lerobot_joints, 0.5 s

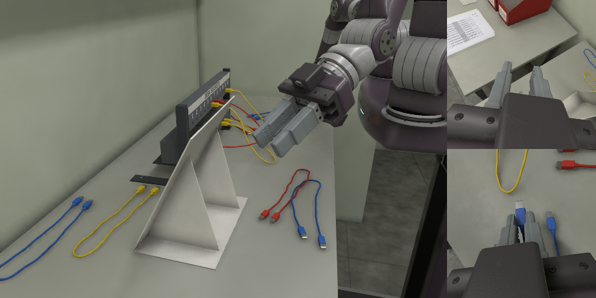R joints 64 70 3 85 -136 -59 23, 340 -461 91, 37 59 -71, 85 -53 -1, 14. L joints 55 -3 25 131 -9 -31 4, 319 524 365, 55 65 -53, 76 -65 -1, 29. Torso joints 794. Base. Camera 263 987 563, 24 -88 -41, -97 -26 -1
{"right_j1.pos": 63.9, "right_j2.pos": 69.6, "right_j3.pos": 2.8, "right_j4.pos": 84.5, "right_j5.pos": -136.3, "right_j6.pos": -59.2, "right_j7.pos": 23.3, "right_grip.pos": 14, "left_j1.pos": 54.9, "left_j2.pos": -3.0, "left_j3.pos": 25.0, "left_j4.pos": 131.3, "left_j5.pos": -8.8, "left_j6.pos": -31.5, "left_j7.pos": 4.1, "left_grip.pos": 31, "t1.pos": 793.6, "forward.pos": 0.0, "left.pos": 0.0, "turn_left.pos": 0.0}

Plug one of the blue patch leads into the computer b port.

{"right_j1.pos": 64.3, "right_j2.pos": 48.1, "right_j3.pos": 17.6, "right_j4.pos": 114.7, "right_j5.pos": -107.0, "right_j6.pos": -44.6, "right_j7.pos": -0.3, "right_grip.pos": 0, "left_j1.pos": 54.9, "left_j2.pos": -3.0, "left_j3.pos": 25.0, "left_j4.pos": 131.3, "left_j5.pos": -8.8, "left_j6.pos": -31.5, "left_j7.pos": 4.1, "left_grip.pos": 31, "t1.pos": 793.5, "forward.pos": 0.2, "left.pos": 0.0, "turn_left.pos": 0.0}
